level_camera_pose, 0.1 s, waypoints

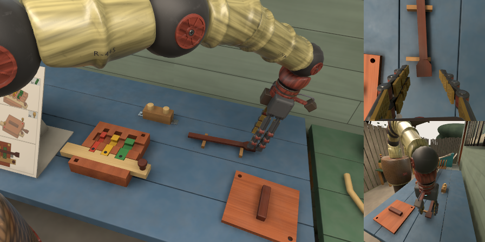R 268 587 609, -17 98 4, 21 0 98, 60. Camera 1450, 4 66 75, 100 -7 0
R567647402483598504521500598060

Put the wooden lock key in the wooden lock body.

R566654402483599504521500598052
